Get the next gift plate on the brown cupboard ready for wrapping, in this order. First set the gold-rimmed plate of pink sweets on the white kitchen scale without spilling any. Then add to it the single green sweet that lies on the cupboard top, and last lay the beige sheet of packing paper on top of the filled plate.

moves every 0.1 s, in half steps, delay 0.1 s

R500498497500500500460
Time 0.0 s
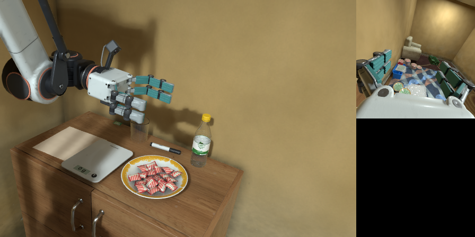C528 R496565387591507459460497409120e418472351

R503512494506504503460
R509532489515508510460
R516550485522510517460
R519560482525514520460
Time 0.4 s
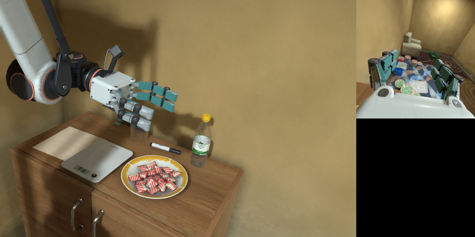C528 R497570385589515457456501410086e419473352

R517564483528514520460
R516564485528514520460
R511562483528516520480
R509560486528518520500
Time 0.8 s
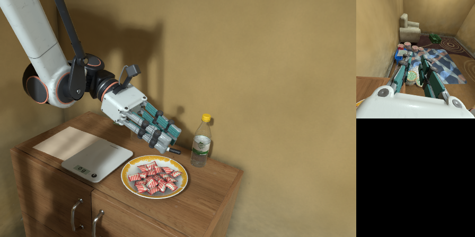C528 R502585382580537452445512417023e424474353

R504560490528520517500
R503560492528520517500
R500558492527520519500
R499556493527520519500
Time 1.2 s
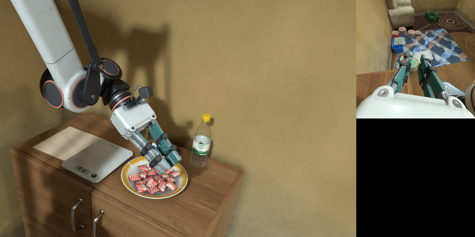C528 R503601380564559451429520432022e430476354

R497554497527520519500
R496552499525522517500
R494552500527522516500
R493552501527522516500
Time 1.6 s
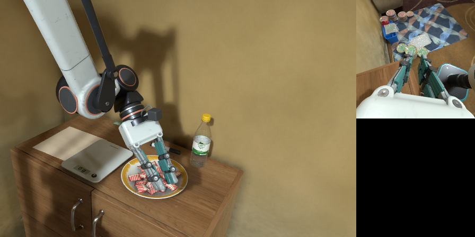C528 R503614380548576455417523449022e436479354

R493548501525524517500
R493544504524524516500
R493542507524524516500
R491540508522526517500
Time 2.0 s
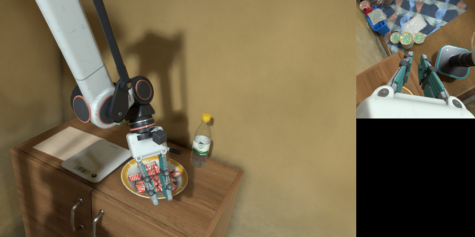C528 R501624381533587462408520467022e440481355

R491540511522526517500
R491538511524526516500
R493534513522526517500
R491532514522524517500
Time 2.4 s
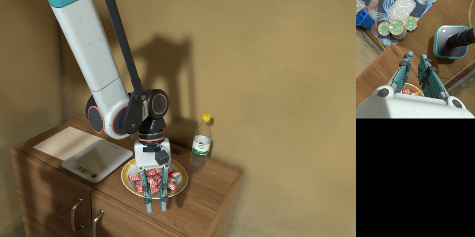C528 R500633384514595473401512490022e447484355

R493530516522526517500
R494528517520526517500
R497526517520526517500
R498524518521526516500
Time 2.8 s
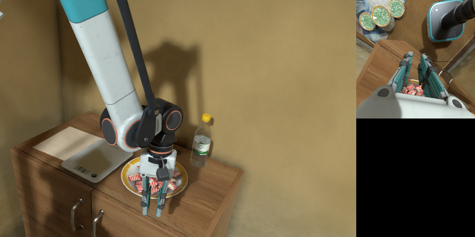C528 R498641388497599487401499510022e454488355

R498520518521526519500
R498518518520526520500
R501516518518526519500
R504514518518526519500
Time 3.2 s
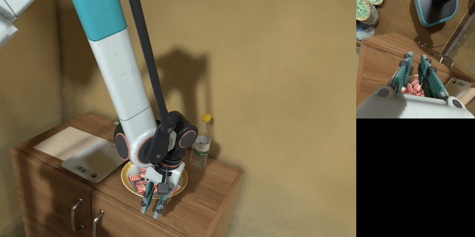C528 R498646393483598505406482529022e462493353

R504512518520526520500
R507510518521526519500
R510508518520526520500
R511506517518526521500
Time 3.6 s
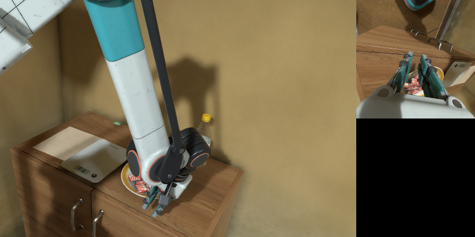C528 R500649398472593524417464543022e469499352

R513504516518524521500
R514502514518524521500
R517502514518524521500
R518502513518524521500
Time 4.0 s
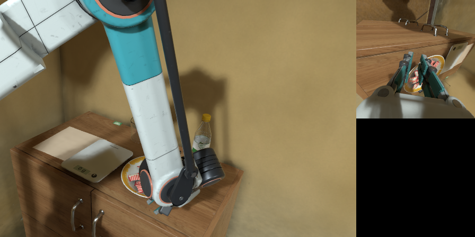C528 R503651402463583542434445551022e477506349

R520500511520524523500
R521498513520522523500
R523498511520522523500
R523498511520522523500
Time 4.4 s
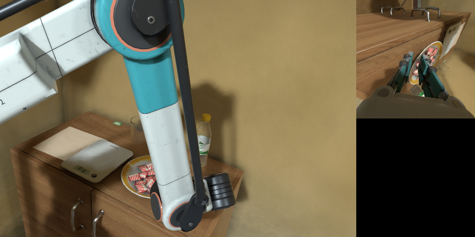C528 R508651406459569560455428552022e485514345

R520498509517518520500
R517498506513514516500
R508496503510508510500
R503496500
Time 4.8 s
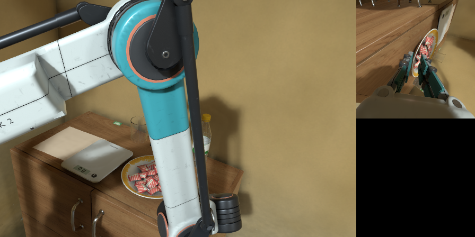C528 R512652408459555572472417548022e491523343

hold
R499498499
hold
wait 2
R497494497
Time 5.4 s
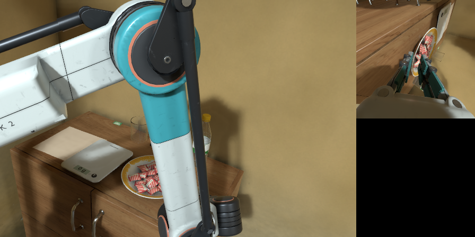C528 R512651408459554573473416547022e491524342

hold
hold
R500498500
R500508514500502500500
R497516528
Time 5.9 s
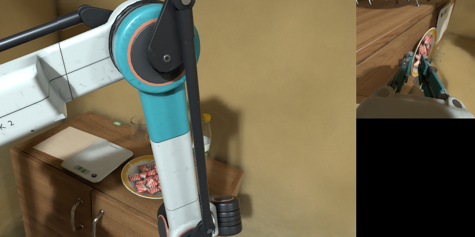C528 R512651408459554573473416547022e491524342

R491520531
R487520530
R486516525
R486512520
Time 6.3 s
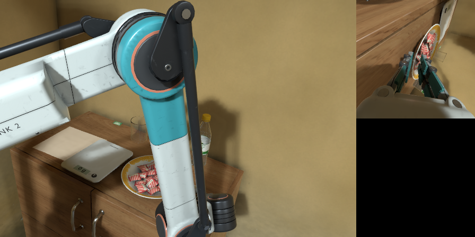C528 R511656415459554573474416547022e491528347

R490506510
hold
hold
hold
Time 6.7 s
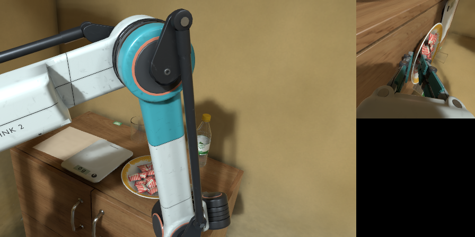C528 R509658418459554573474416547022e491530350

R500496497500500500478
hold
R499498499
R499498499
hold
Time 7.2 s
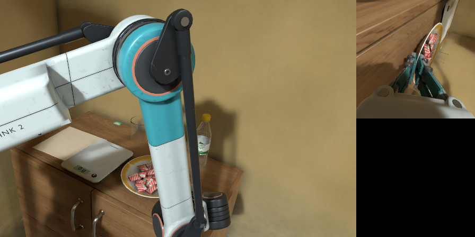C528 R509658418459554573474416548005e491530350

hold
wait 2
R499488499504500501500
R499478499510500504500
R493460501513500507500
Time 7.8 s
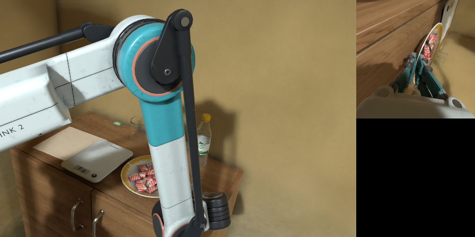C528 R509658418459554574474416547005e491530349

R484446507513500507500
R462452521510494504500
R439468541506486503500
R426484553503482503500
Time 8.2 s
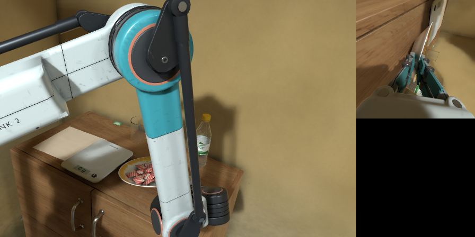C528 R505649420456547576477412541012e489526350

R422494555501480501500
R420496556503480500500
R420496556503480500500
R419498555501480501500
